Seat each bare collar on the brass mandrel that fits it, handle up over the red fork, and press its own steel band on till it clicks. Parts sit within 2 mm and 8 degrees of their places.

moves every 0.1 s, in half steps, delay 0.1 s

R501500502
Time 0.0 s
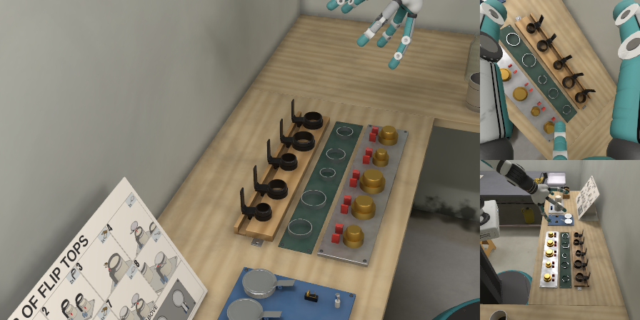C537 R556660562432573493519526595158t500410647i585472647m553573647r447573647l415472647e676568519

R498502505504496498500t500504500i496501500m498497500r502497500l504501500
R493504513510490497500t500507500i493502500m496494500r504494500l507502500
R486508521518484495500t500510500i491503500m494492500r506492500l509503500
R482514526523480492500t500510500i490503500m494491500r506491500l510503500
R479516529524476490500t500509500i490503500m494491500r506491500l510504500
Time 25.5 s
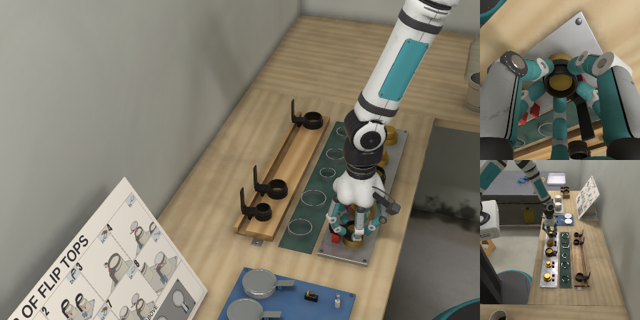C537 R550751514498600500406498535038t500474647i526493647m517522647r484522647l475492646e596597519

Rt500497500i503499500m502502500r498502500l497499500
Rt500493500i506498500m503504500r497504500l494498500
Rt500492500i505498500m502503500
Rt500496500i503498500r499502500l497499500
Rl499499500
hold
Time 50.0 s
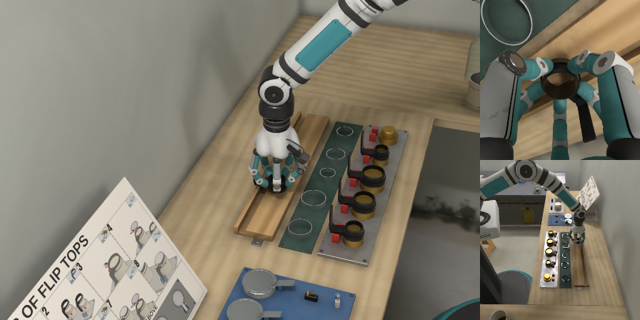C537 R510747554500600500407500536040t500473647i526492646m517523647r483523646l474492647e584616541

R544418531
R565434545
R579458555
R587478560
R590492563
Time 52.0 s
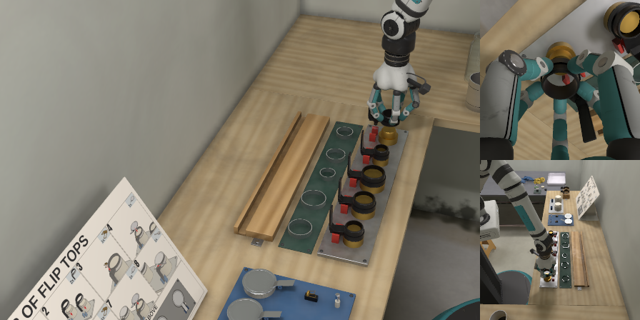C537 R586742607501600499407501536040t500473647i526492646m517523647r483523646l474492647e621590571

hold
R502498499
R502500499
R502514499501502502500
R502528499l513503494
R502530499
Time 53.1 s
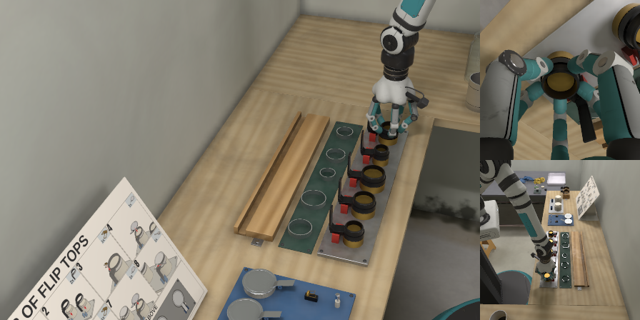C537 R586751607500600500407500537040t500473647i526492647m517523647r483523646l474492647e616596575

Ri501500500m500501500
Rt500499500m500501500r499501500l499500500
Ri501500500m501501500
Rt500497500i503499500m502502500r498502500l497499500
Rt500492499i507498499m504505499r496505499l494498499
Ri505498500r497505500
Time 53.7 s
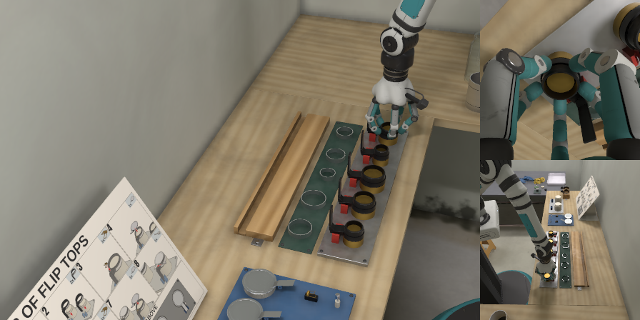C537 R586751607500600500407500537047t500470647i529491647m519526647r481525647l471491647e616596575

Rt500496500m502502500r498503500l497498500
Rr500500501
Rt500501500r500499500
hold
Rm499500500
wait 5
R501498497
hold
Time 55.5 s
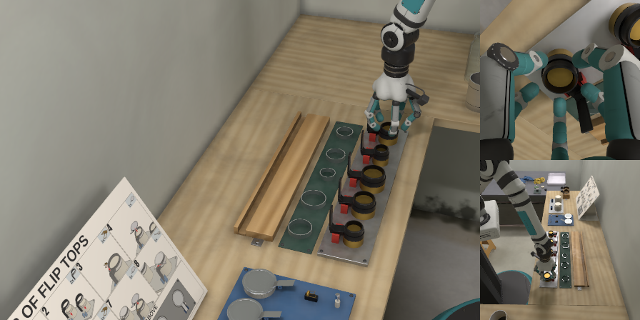C537 R586746607500600500407500537055t500465647i534489647m521529647r479528647l466489647e618593573

R468448512500524500500
R450470520500532500500
R439486526500536500500
R435496528500536500500
R436500525498536501500
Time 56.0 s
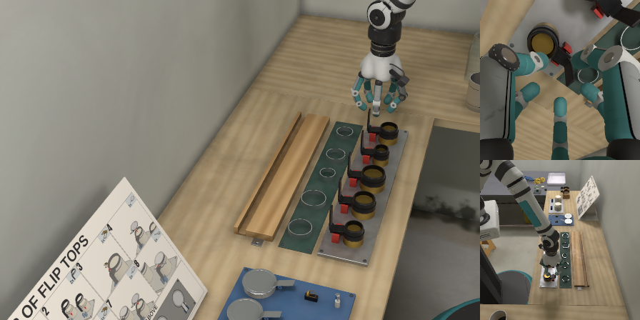C537 R575735611500600500418500558053t500466647i533489647m521528647r480528646l467489647e619590569

R438504524498536501500
R448518521501532502500
R459534517501526502500
R477540508501516502500
R492538502
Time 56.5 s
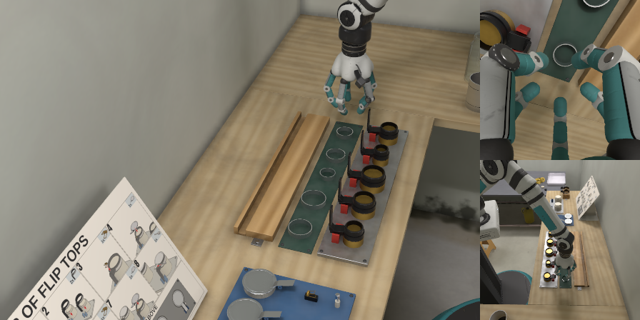C537 R560739617500600500440500580053t500466647i533489647m521528647r480528646l467489647e610600573

R502522499
hold
R504498498
R502498499500500500500
hold
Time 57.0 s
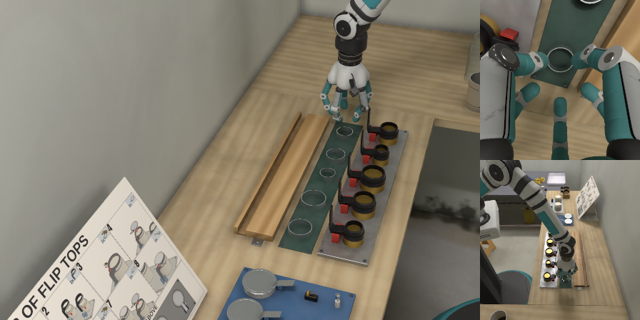C537 R559745618500600500442500581053t500466647i533489647m521528647r480528646l467489647e608603575

R502502499
R502518499
R501538497
R501552497
R500556500
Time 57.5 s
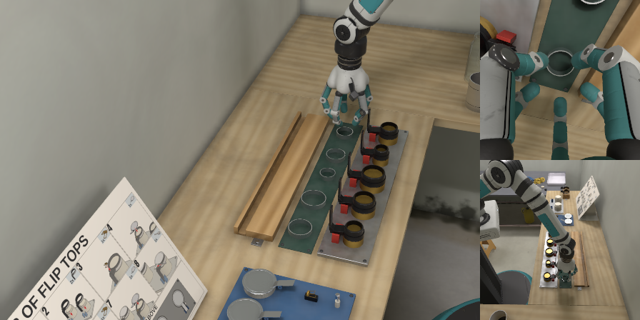C537 R559749618500600500442500581053t500466647i533489647m521528647r480528646l467489647e606606576

R502546499
R504532498
R502514499
R502502499
Rt500503500i497501500m498498500r502497500l504502500
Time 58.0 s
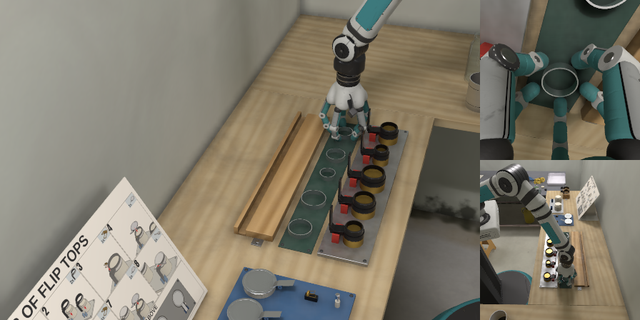C537 R559759618500600500442500581053t500466647i533489647m520527646r480528646l467489647e603613579

Rt500505500i495502500m497497500r502496500l505502500
Rm497496500r502496500
Rt500505500i495502500m497496500r503496500l505502500
Rt500505500i495502500m497496500r503496500l505502500
Rt500505500i495502500m497496500r503496500l505502500
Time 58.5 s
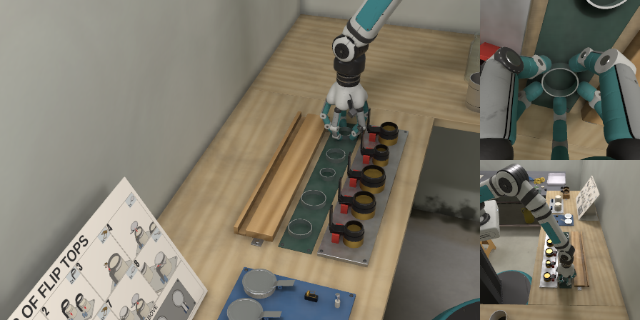C537 R559760618500600500442500581043t500471647i528491647m517524647r482524646l472491647e603614579

Rt500501499i498501499m499499499r501499499l502500499
Rt500504498i494502497m496495497r504495497l506502497
Rt500507496i490503495m493491495r507491495l510503495
Rt500509496i488504494m492489494r508490494l512504494
Rr507490495
Rl511504495
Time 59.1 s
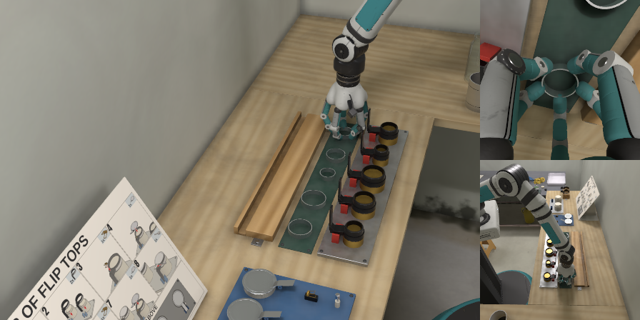C537 R559760618500600500442500581039t500473646i526492646m516522646r484522646l474492646e603614579

Rm493490495
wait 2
R502480499
R501456497
R501428493
R501412481
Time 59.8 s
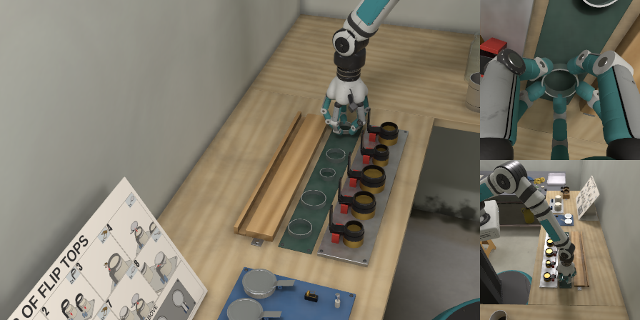C537 R559754617500600500442500581038t500473646i526492646m516522646r484522646l474492646e604611578

R496408459500494500500
R495418435499488498500
R491442412499484498500
R491466398500484500500
R492484391500482500500
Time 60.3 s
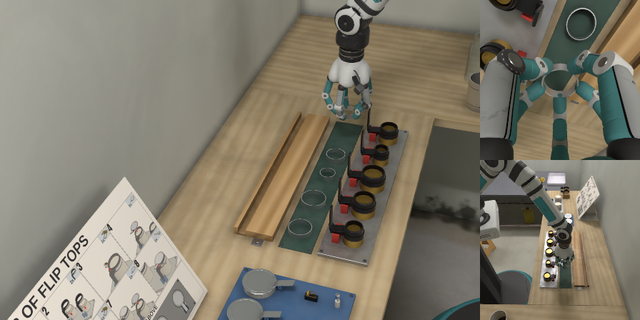C537 R557734601500600500435500576038t500473646i526492646m516522646r484522646l474492646e610594565

R491494389500482500500
R491498389500482500500
R492500391497482499500
R492498391497482499500
R492498391498482501500
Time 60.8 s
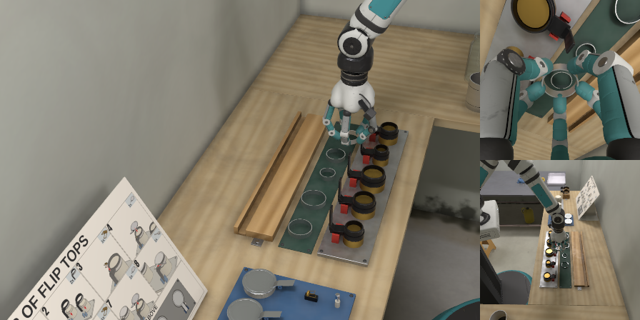C537 R554733572500600500423500564038t500473646i526492646m516522646r484522646l474492646e609588550

R492498391498482501500
R492500391498482501500
R489498390498482501500
R490498392498482501500
R490500392498482501500
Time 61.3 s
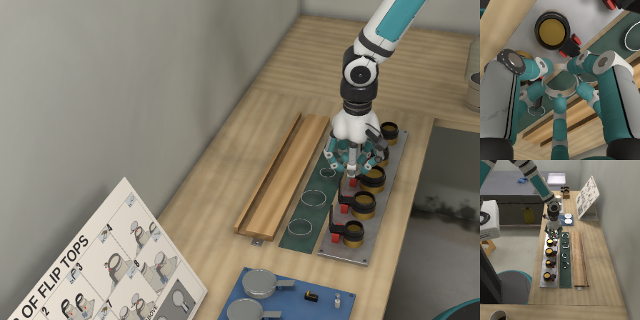C537 R552733542500600501413500550038t500473646i526492646m516522646r484522646l474492646e608586536

R491506394500482500500
R491516398500484500500i489503495m492491495r508491495
R493526411497486499500
R498536445
R499538478
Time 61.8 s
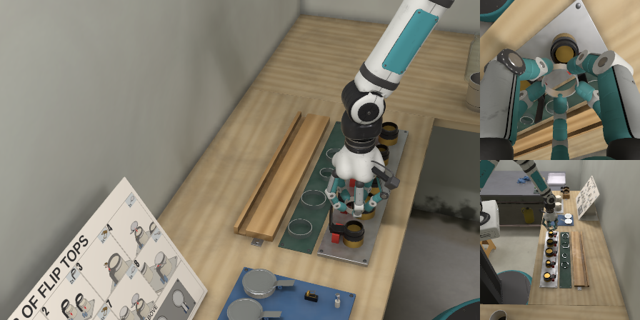C537 R549738515500600501407500537038t500473646i525492646m516522646r484522646l474492646e604588522

R501524497498500501500
hold
hold
hold
hold
hold
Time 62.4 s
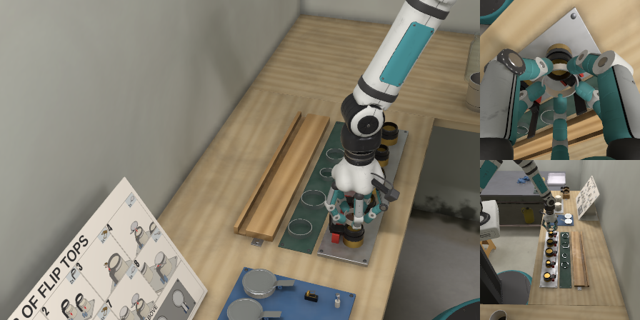C537 R549742514500600500407500537038t500473646i525492646m516522646r484522646l474492646e601592520

R502498504
hold
R502498504
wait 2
R503514501
R505528502
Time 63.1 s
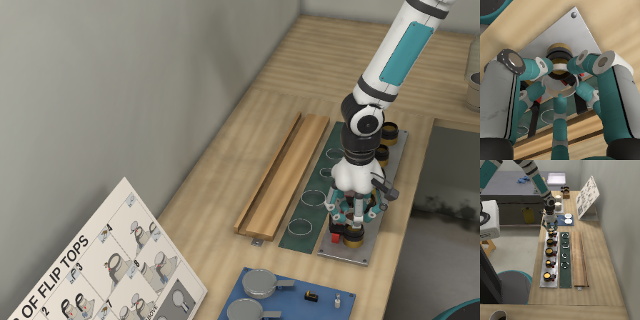C537 R549742514500600500407500537038t500473646i525492646m516522646r484522646l474492646e601592520

R505530502
R503524501499498503500
R503522501
R503518501
R501510502i490504496l511503496
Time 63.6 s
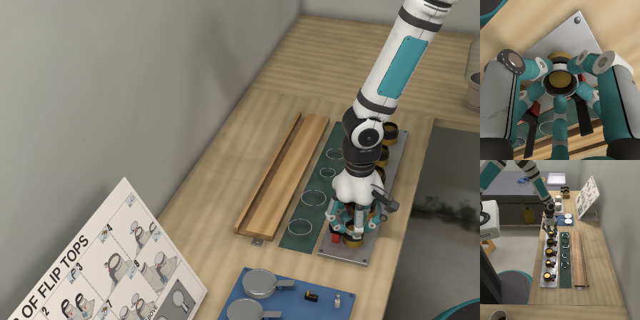C537 R549750514499600500407500536038t500473646i525492646m516522646r484522646l474492646e596596520

hold
hold
R503510501t500510496i487505494m490488494r509488494l514504494
R503516501t500515493i479508489m486482489r514482489l521507489
R504520503t500517491i477508487m485480487r515480487l523507487
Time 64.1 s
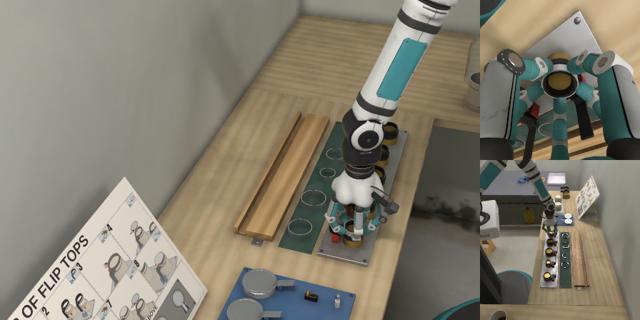C537 R549750514499600500407499536038t500473646i525492646m516522646r484522646l475492646e596597519

R504524503l524508487
R503524501i477508487
R503522501t500513494i482506491m489485491r511485491l518507491
R504510503t500505499i494502498m496495498r504495498l506502498
R504500503t500499500i501500500m500501500r500501500l499500500
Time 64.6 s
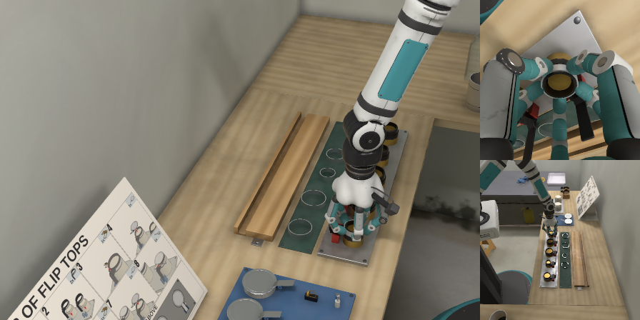C537 R549751514498600500407498536037t500473645i525491645m516521645r484521645l475491645e595597519

R503498501m500501500r500501500
Rt500499500i501500500m500501500r500501500l499500500
Rt500499500i501500500m501500500r500501500
Rt500497500i503499500m502502500r499502500l498499500
Rt500496500i504499500m502503500r498503500l497499500
Ri503499500
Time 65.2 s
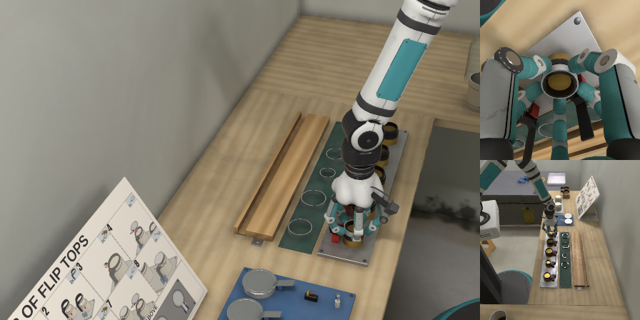C537 R549751514499600500407499536042t500471646i527491646m517523646r483523646l473491646e596597519

Rt500498500i502499500m501502500l497499500
Rt500498500i502500500m501502500
Ri502500501m501502501r499501501l498500501
Rr499501501
hold
Rr500501500l499500500
R501494502t500498501i502499500m501502500r499502500l498499500
R501476502t500495501i505498500m503504500r497505500l495498500
